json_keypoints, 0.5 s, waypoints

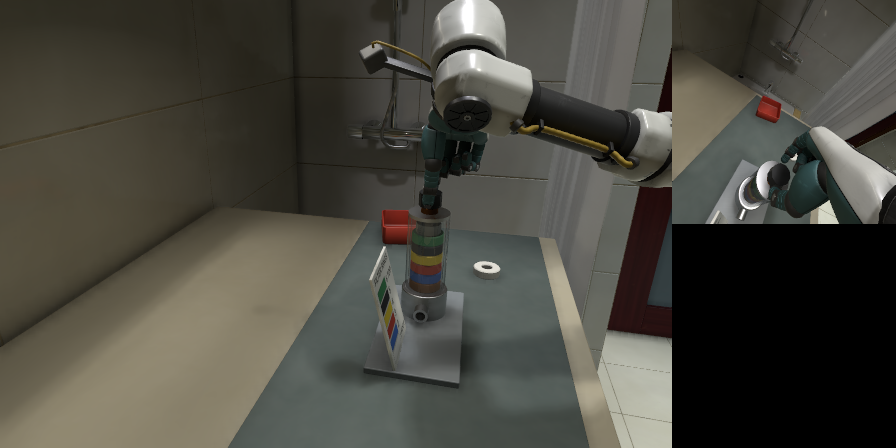R 576 -294 205, 11 -4 -99, -33 -94 0, 23, tips 15 20 124, 15 73 126, 6 43 74, -10 41 66, -21 40 59. Base. Camera 718 346 410, -2 -93 -37, -100 2 -1
{"arm": {"points": [562.1, -289.0, 323.8, 582.6, -274.0, 204.6, 568.6, -314.2, 204.8], "thumb": [14.8, 20.5, 124.2], "index": [15.0, 72.8, 125.6], "middle": [6.5, 43.3, 73.9], "ring": [-10.1, 40.6, 66.2], "little": [-21.2, 39.5, 59.5]}, "base": [0.0, 0.0, 0.000]}

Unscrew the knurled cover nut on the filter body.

{"arm": {"points": [562.9, -288.9, 323.4, 581.9, -277.4, 204.1, 570.5, -310.4, 204.2], "thumb": [14.6, 24.7, 124.4], "index": [15.1, 66.0, 125.7], "middle": [6.5, 43.4, 74.1], "ring": [-10.1, 40.7, 66.5], "little": [-20.8, 39.5, 59.4]}}
